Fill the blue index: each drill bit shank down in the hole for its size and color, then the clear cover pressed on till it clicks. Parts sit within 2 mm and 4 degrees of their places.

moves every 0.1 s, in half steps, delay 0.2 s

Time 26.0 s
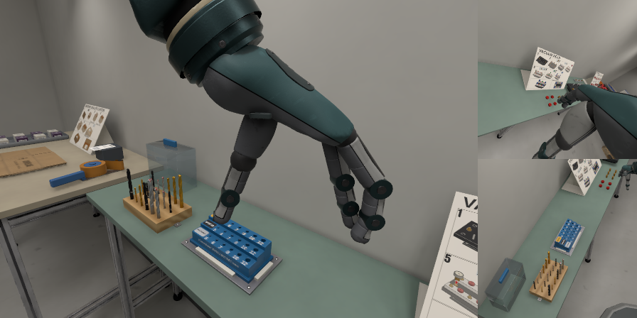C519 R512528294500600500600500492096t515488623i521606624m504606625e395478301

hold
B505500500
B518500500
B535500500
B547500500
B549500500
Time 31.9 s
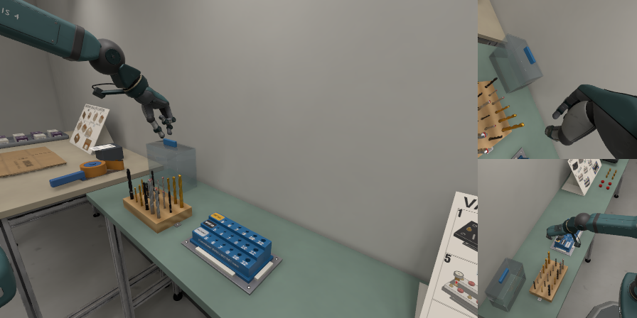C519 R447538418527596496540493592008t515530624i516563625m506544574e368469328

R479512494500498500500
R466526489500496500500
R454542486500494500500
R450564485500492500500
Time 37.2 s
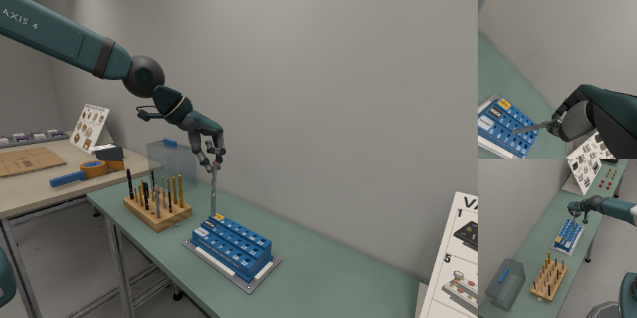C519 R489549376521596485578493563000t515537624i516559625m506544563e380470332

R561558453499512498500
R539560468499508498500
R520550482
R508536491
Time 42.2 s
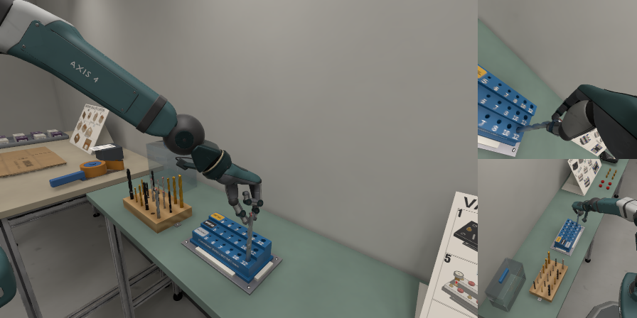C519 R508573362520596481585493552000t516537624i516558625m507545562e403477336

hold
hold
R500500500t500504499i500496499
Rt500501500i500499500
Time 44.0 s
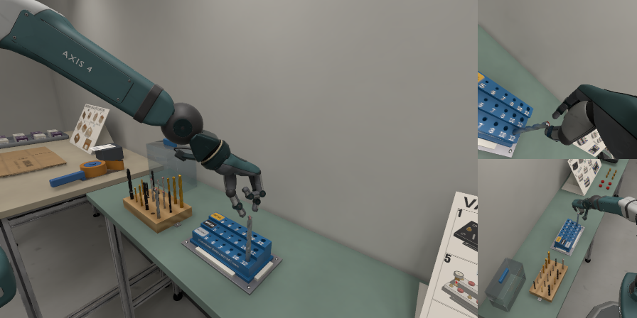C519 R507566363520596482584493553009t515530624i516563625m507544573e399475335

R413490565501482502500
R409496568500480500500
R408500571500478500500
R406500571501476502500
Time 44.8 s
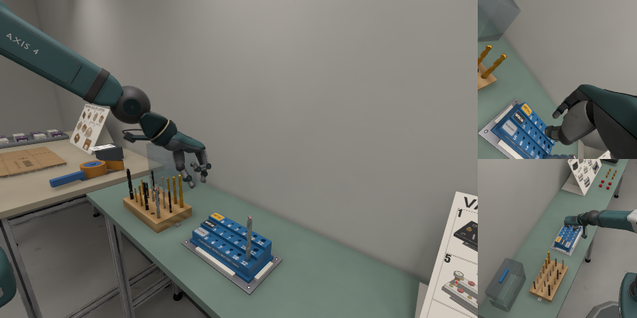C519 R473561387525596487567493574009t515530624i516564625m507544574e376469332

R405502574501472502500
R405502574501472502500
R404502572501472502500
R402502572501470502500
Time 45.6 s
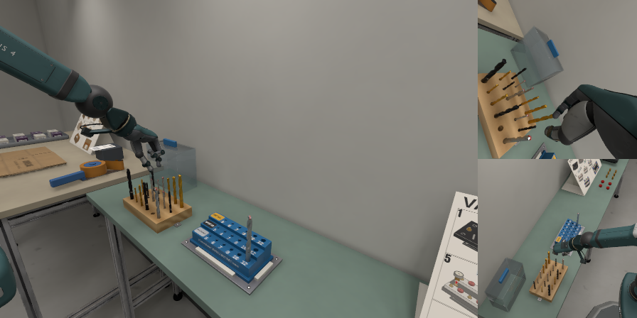C519 R436562415527596497534493594009t515530624i516564625m507544574e368469328

R404512570502472501500
R409518566501474502500
R423526556501478502500
R441534542501484502500
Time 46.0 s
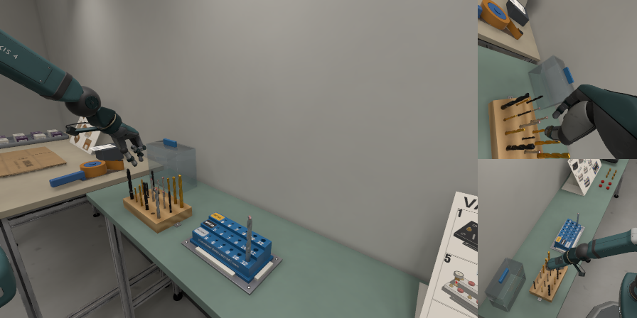C519 R415564430527596503512493599009t515530624i516564625m507544574e369469332

R464542525502490501500
R481548512
R491544505
R496532501
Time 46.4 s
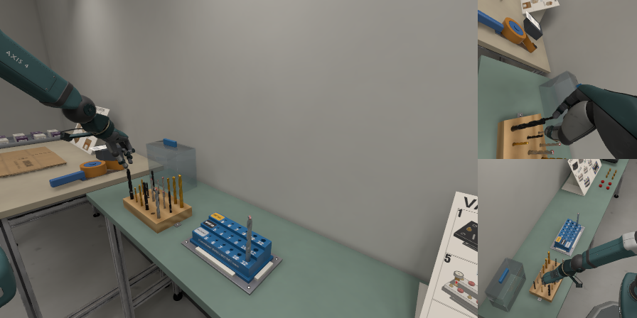C519 R406570437527596506503493600009t515530624i516564625m507544574e371469337

R498518501500500500500
hold
hold
R500500500
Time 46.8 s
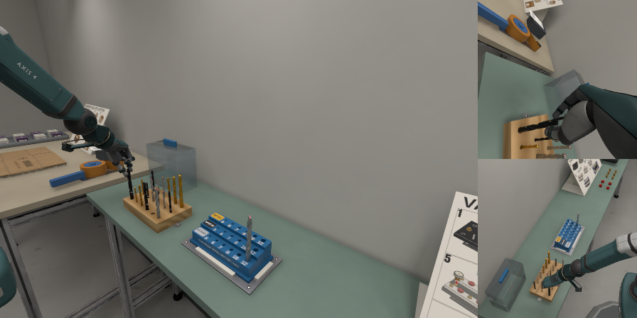C519 R405577437526596506502493600009t515530624i516564625m507544574e372470342

hold
Rt500505500i500496500
hold
Rt500505500i500495500
Rt500505500i500495500
Ri500495500
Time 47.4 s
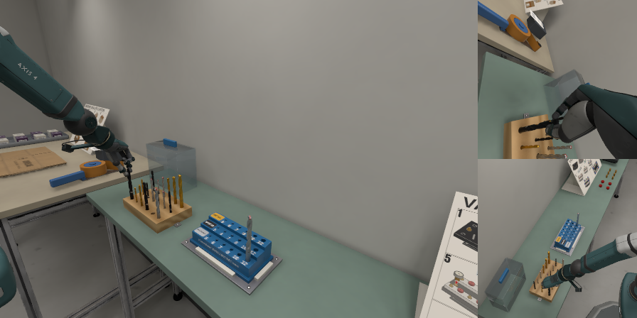C519 R405577437526596506502493600004t515534624i516561625m507544574e372470342

Rt500501499i500498499
Rt500505498i501495498m500500499
Rt501509497i502492497m500500497
hold
Rt501509497i501492497m500500497
R500498500m500500497
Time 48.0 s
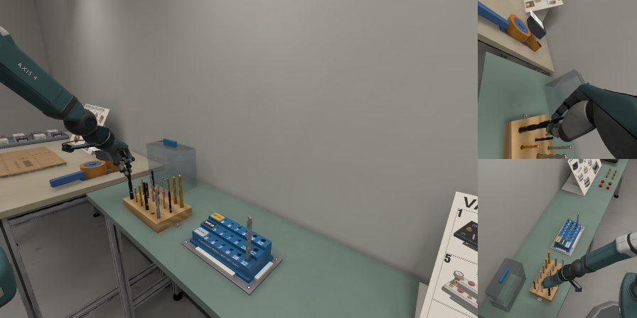C519 R405577437526596506502493600000t515536624i516558625m507544572e372470342

R500494500m500500497
R500488500m500500497
R500482500
R500470500m500500497
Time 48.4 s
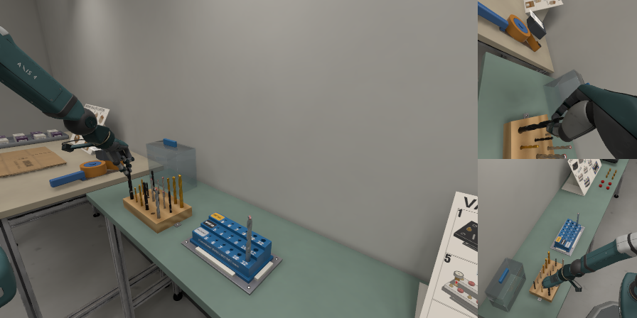C519 R405577437526596506502493600000t516536624i516558625m507544569e372470342

R500454500
R501434498m500500497
R507414496500502500500
R521402488500506500500m500501498
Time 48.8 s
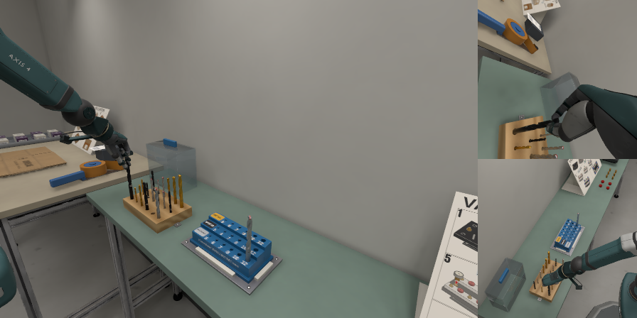C519 R405569437526596506502493600000t516536624i516558625m507544566e371469338

R539402476498510501500
R558414462498516501500
R574432453500522500500
R588452445500526500500
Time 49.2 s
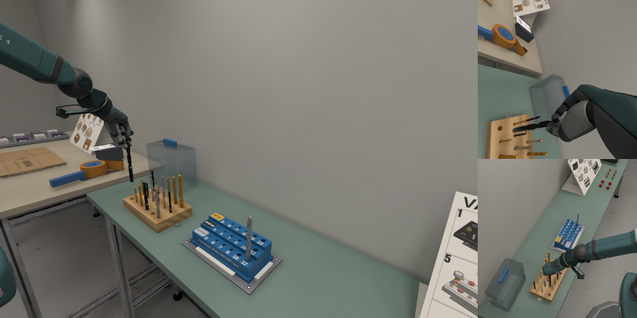C519 R410550434526596505507493599000t516536624i516558625m507545564e367469327

R597468440500528500500
R600482437499528498500
R604490436499530498500
R606492434499530498500
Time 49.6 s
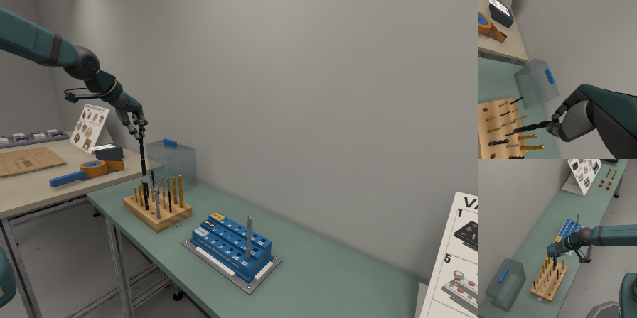C519 R427541423526596500526493596000t516536624i516558625m507545564e364469322

R606494434498530499500
R605496432498528499500
R605496432499528498500
R605496432499528498500
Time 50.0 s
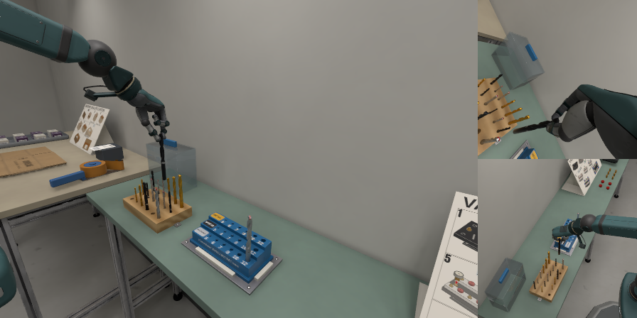C519 R447539411526597495545493589000t516536624i516558625m507545564e364469324

R605496432499526498500
R605496432499526498500
R605496430499524498500
R603496430498524499500
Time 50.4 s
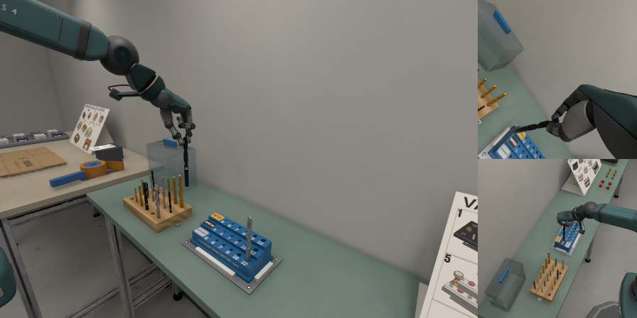C519 R468538398524596490561493579000t516536624i516558625m507545564e369469328

R603496430499522498500
R603502430499522498500
R601512431499520498500
R597528434499518498500
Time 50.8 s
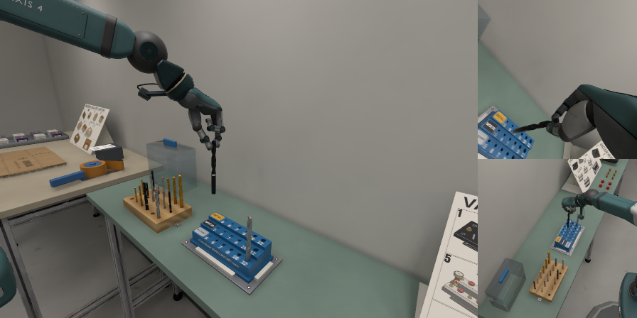C519 R488537385522596486573493568000t516536624i516558625m507545564e378469332

R592546438499516498500
R577566448500514500500
R555580461499510498500
R534582473499506498500
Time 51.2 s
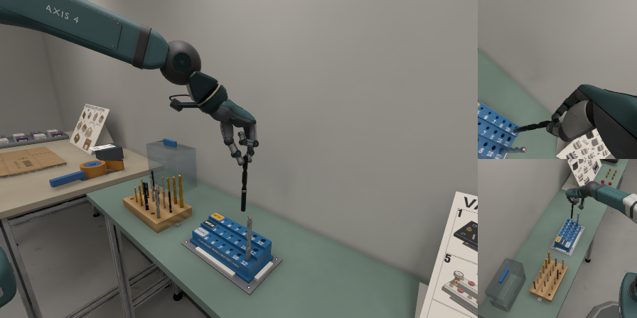C519 R507543373520596483581493558000t516536624i516558625m507545564e391472335

R516572485
R508554493
R503536497
R499518498
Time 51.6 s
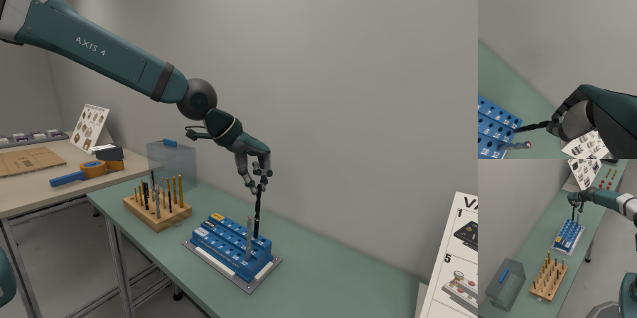C519 R513559369520596482583493555000t516536624i516558625m507545564e401476337

hold
R500502500
hold
R500500500
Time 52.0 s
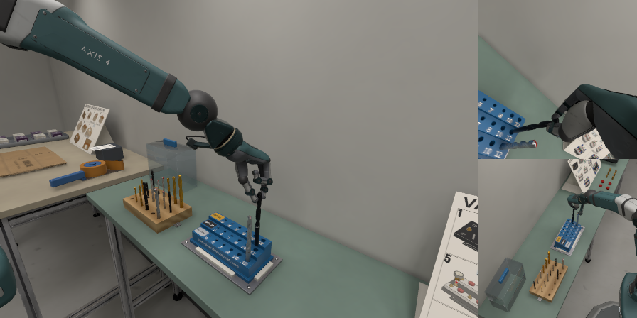C519 R513562368520596482583493555000t516536624i516558625m507545564e403477337

R496502501
R492508500
R494514500
R501514498
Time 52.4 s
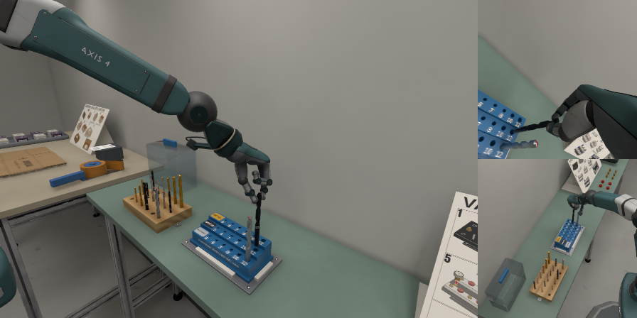C519 R513563368520596482583493555000t516536624i516558625m507545564e403477337

R506512498
R506512498
R502508499
hold
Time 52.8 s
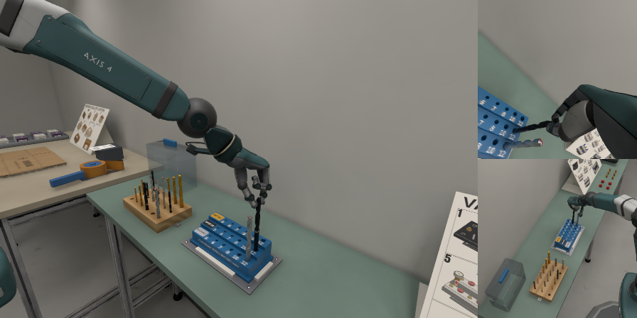C519 R513566368520596482583493555000t516536624i516558625m507545564e404477337

R500500500
hold
hold
R500506500
R501514502
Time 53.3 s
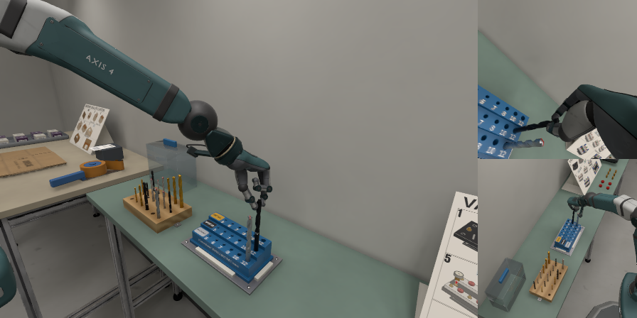C519 R513567368520596482583493555000t516536624i516558625m507545564e405478337

R501520502
R501522502
R498518501
R498514501
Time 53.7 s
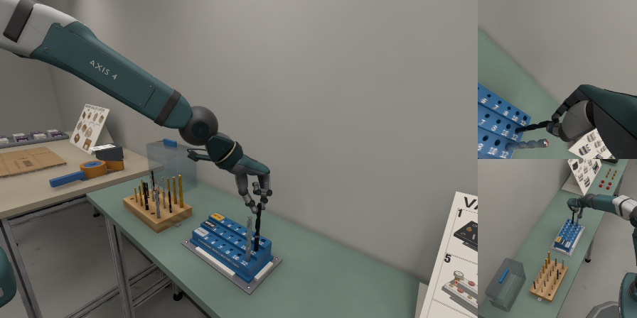C519 R514570368520596482583493555000t516536624i516558625m507545564e406478338

R500508500
hold
hold
hold
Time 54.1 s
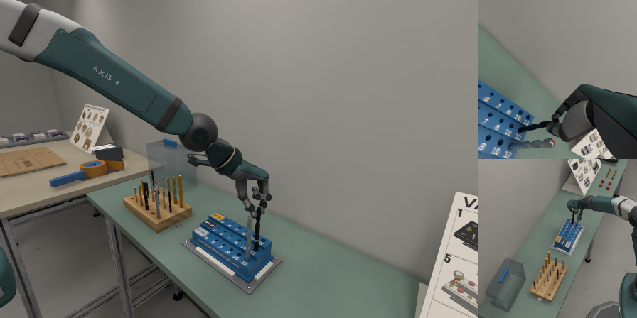C519 R513573368520596482583493555000t516536624i516558625m507545564e407479338

Rt500504499i501496499
Rt500499500i500499500
Rt500498500i500502500
Rt500496500i499504500
R500502500
Ri500502500m500500501
Rt500498500i500501500m500499505
Ri500501500m500500504
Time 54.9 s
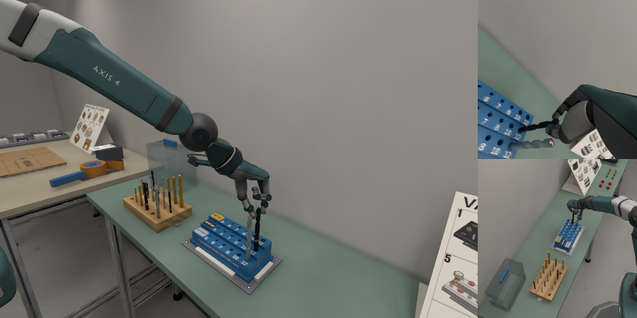C519 R513573368520596482583493555006t515532624i515562625m507545564e407479338

R500492500m499499506
R500480500t500499500m499501504
R498466501
R497452503m500500502
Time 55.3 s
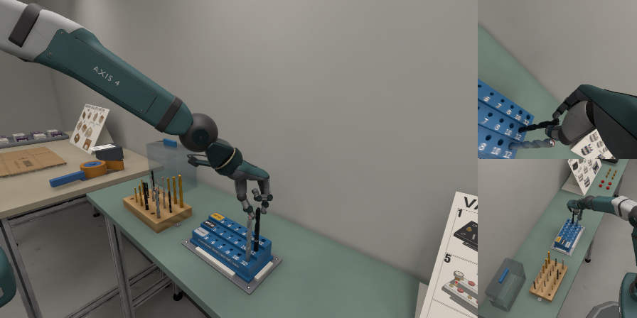C519 R513572368520596482583493555008t515531624i515563625m507544568e407479338

R484450515500496500500m500500502
R462458534500492500500
R441472555500486500500m500500502
R426484569500482500500
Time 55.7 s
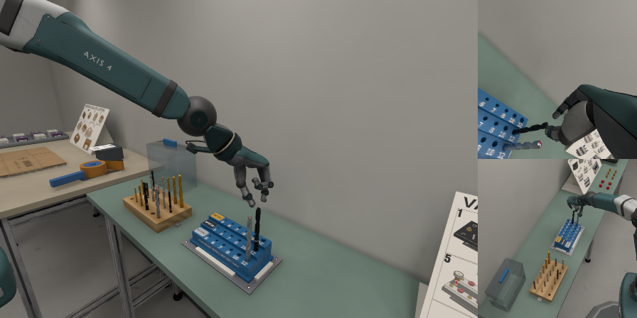C519 R512564370520596482583493556008t515530624i515563625m506544572e403477337

R420494577500480500500
R417500580501480502500m500499501
R417504580501478502500
R415506581501478502500
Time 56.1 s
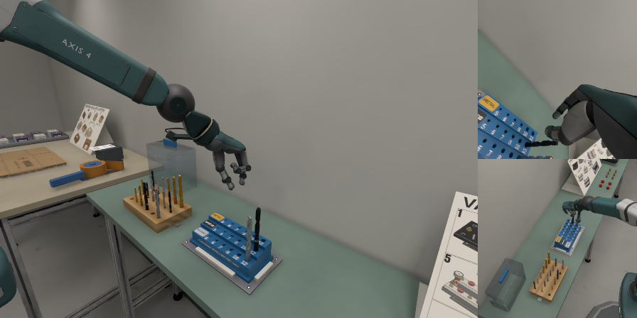C519 R498560382523596484576492565008t515530624i515563625m506544574e393473338

R416508583501478502500
R416508583501476502500
R414510583500476500500
R414512583500476500500
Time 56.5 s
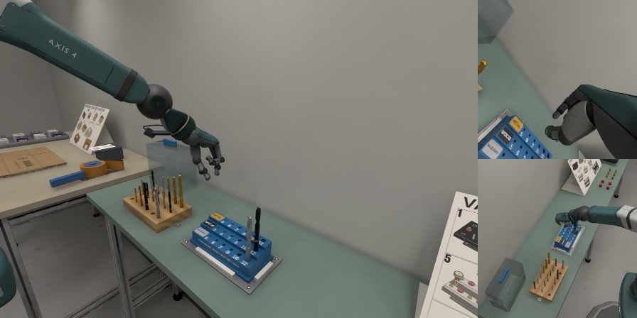C519 R479561400525596489563493577008t515530624i515563625m506543574e384471339

R415516581501476502500
R419522578501476502500
R432528566502480499500
R448538551502486499500
